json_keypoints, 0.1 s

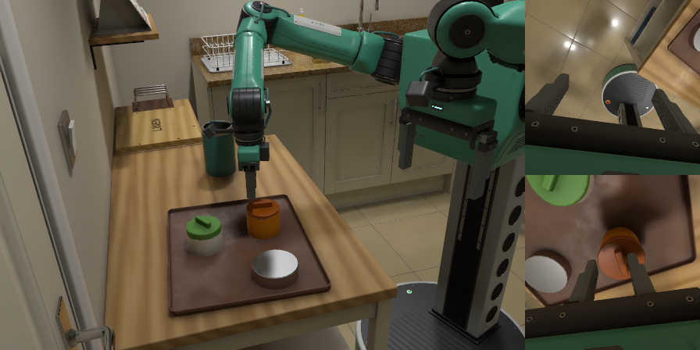R 613 -188 133, 1 0 -100, -59 -81 0, 40. L 587 285 347, 0 0 -100, 0 -100 0, 110. Base. Camera 1133 643 661, -49 -74 -45, -82 57 -4
{"right": {"points": [611.9, -188.2, 253.0, 630.2, -164.3, 133.0, 595.0, -212.5, 132.9]}, "left": {"points": [586.8, 284.7, 466.7, 586.6, 219.6, 346.8, 586.5, 349.6, 346.7]}, "base": [0.0, 0.0, 0.000]}

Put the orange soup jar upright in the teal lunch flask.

{"right": {"points": [590.9, -184.0, 248.7, 606.1, -157.6, 128.8, 576.9, -209.7, 128.5]}, "left": {"points": [587.1, 285.0, 466.3, 586.9, 219.9, 346.3, 586.7, 349.9, 346.2]}, "base": [0.0, 0.1, 0.000]}
